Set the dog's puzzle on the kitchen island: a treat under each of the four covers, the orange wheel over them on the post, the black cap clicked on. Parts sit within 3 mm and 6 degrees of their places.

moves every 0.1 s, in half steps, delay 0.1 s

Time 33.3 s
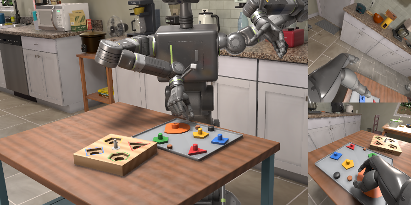C517 R526634644544585471451496413017t515524625i515569626m506544574r490540566l478539559e447567659 L599562627458553426410464525096t515512623i521394624m504394625r487393622l472396602e658536713

hold
R498500501
hold
R502504499
R509510496
R516520491
R523528488
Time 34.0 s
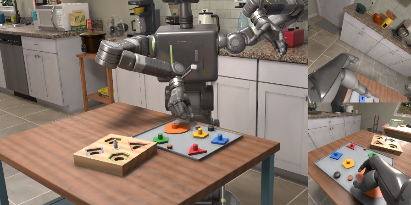C517 R527635643545585471451497413017t515524625i515569626m506544574r490540566l478539559e448568659 L599562627458553426410464525096t515512623i521394624m504394625r487393622l472396602e659536713

R525532487
R522528490
R514522492
R508516494
R505510496
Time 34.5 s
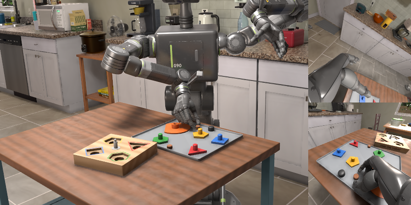C517 R532641641544585471451497413017t515524625i515569626m506544574r490540566l478539559e454574657 L599562627458553426410464525096t515512623i521394624m504394625r487393622l472396602e658536713

hold
hold
hold
Rt500504500i500495500
Rt499506500i500493500
Ri500493500
